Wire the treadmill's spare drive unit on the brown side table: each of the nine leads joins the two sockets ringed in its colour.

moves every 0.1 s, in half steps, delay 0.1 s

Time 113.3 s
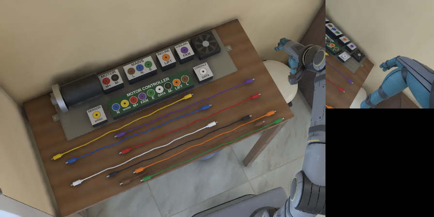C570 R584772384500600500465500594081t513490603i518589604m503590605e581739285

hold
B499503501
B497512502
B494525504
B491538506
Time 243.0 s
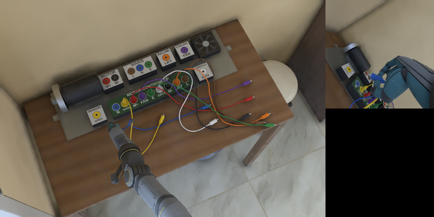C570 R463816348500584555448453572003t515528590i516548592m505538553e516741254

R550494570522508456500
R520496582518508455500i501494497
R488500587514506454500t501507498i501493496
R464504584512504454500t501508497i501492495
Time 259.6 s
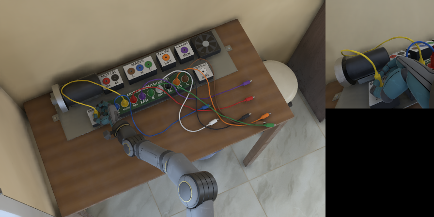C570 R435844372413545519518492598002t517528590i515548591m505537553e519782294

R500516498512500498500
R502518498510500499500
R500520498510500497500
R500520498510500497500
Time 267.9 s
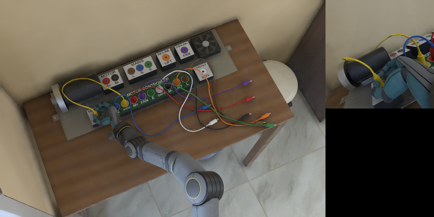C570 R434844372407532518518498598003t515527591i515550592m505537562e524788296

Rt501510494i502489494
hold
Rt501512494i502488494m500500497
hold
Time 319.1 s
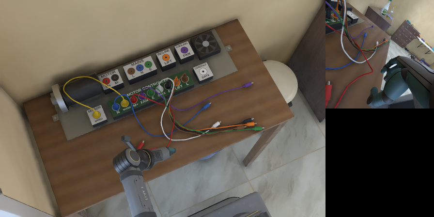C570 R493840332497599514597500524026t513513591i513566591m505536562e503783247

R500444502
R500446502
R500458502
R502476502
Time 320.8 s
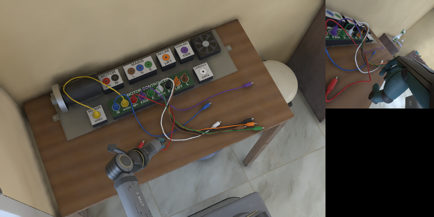C570 R488831335513598512575483564013t514521590i514556591m505537563e505781243

R489502508497456480500t501500500i500499500
R489502508497456480500t500502499i500497499
R489502508497456480500t500500501i500502501
R489504508497456480500m500500501
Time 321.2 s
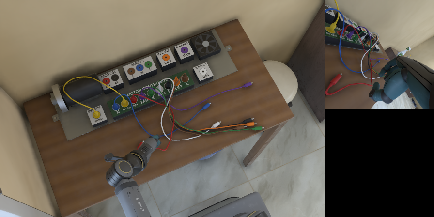C570 R486831336521597515553476581009t515523590i515554591m505536562e507780240

R489504508497458480500
R487504508497458480500
R487506510497458480500
R485506510497456480500
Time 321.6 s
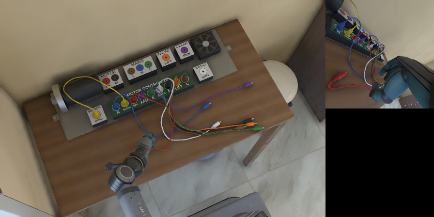C570 R485832337528594519529473592010t515523591i515556591m505536563e508779238

R487506508495456480500
R485506508495456480500
R487508508497456480500
R487508510497456480500
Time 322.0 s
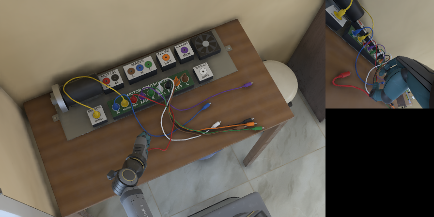C570 R482833338533591525502473596010t515523591i515556591m505536563e510776237

R487508508497456480500
R487510508497458480500
R489510508497458480500
R489510508497458480500
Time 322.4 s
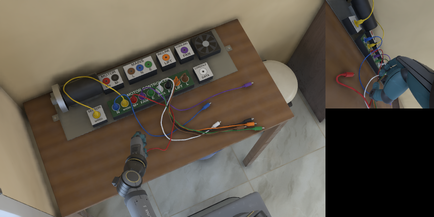C570 R480834340537587533472477593010t515523591i515556591m505536563e511773238

R491510505495456480500
R491510505495456480500
R491510505495456480500
R491510505497456480500
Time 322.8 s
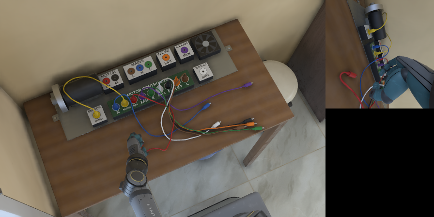C570 R478836341538583540447484583010t515523591i515556591m505536563e513768240

R493510505497456480500
R493512505497458480500
R493514505495458480500
R493518505495458482500
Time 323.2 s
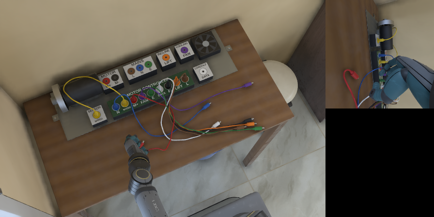C570 R476838342536580548427492567010t515523591i515556591m505536563e515763244

R489526508496464484500
R487534508498472488500
R491528507499484492500
R497516505
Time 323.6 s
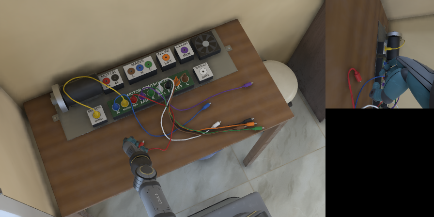C570 R474842343534578553416499554010t515523591i515556591m505536563e514762249

hold
hold
hold
R505520505
R507540509500498500500
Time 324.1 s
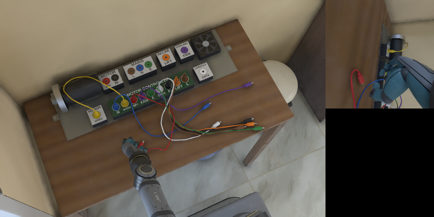C570 R474843343533577554415500553010t515523591i515556591m505536563e514762249

R508558511
R508560511
R505554507
R505542505
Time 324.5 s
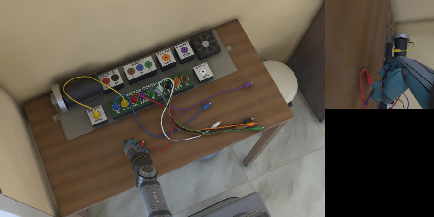C570 R475852345533577554415500552010t515523591i515556591m505536563e509769250

R502526502
hold
hold
hold
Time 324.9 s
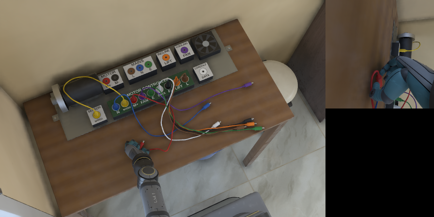C570 R475856345533577554414500552010t514523590i515556591m505536563e507771250

hold
Rt500505500i500495500
hold
Rt501504500
Rt501502500i501495500
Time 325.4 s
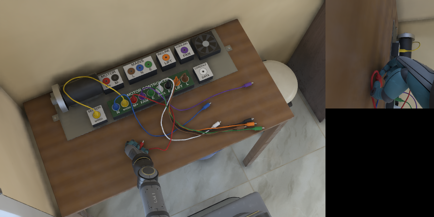C570 R475856345533577554414500552005t514527590i515552591m505536563e507771250

hold
Rt501501500i501495500
Rt500500499i500498499m500500499
Rt501506497i501493497m500500498
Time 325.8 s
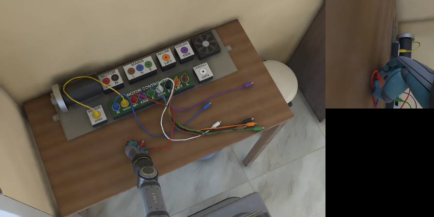C570 R475856345533577554414500552003t514527590i515550591m505536562e507771250

Rt502511494i502489494m500500497
Rt502511494i502488494m500500497
R502492502m500500497
R503476504498500500500m500500497
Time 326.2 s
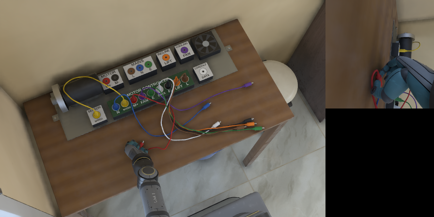C570 R475856345533577554414500552002t515528590i517549591m505537559e507771250

R501456506493504505500t501511495
R500436512484508512500t501508497i500491496m500500497
R499424518477516520500t500505498i499494497
R497416523469520525500i500494497m500500498
